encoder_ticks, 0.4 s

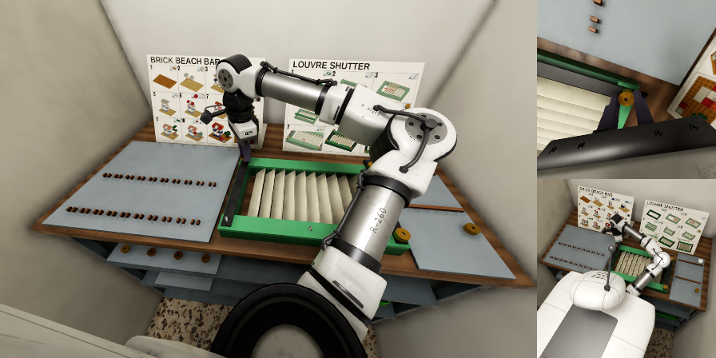R joints 32 111 -79 104 113 -95 126, 667 188 890, 1 0 -100, 78 62 0, 25. Torso joints 448. Base. Camera 249 18 1241, 68 16 -72, 22 -97 0
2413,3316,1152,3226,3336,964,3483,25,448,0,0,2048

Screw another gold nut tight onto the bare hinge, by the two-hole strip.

2419,3341,1134,3226,3357,988,3881,40,448,0,0,2048
